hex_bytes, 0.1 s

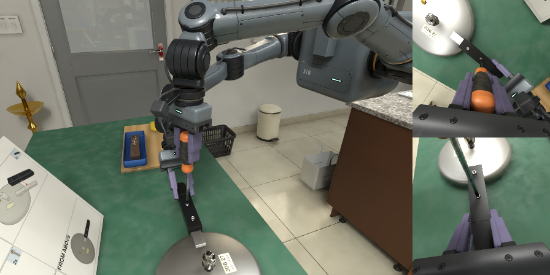R -63 445 539, 22 71 -67, -95 0 -31, 33. L -44 293 496, -4 100 -1, -74 -2 68, 30. Base. Camera 499, 0 45 89, 100 0 0

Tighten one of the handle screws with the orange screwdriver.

800800800800800800FE07FE806800804805A8EFF8800800800
